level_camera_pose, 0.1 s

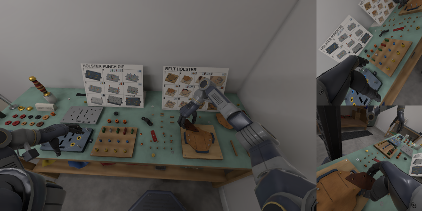R 172 581 374, 10 96 -24, -94 1 -34, 46, tips 15 15 124, 24 75 125, 7 76 125, -10 43 56, -22 42 51. L -400 514 235, 0 100 0, -46 0 -89, 96, tips 15 12 123, 21 -106 124, 4 -106 125, -13 -107 122, -28 -104 102. Base. Head 3 48. Camera 666, 0 74 67, 100 0 0
R543645343510596476406501466046t500500500i500500500m500500500r500500500l500500500 L400628309500600500454500411096t500500500i500500500m500500500r500500500l500500500 B500500500 E500500

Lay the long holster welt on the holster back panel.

R544646339506599485402503479031t503535490i498483496m499482495r500499500 L400629309 E501500
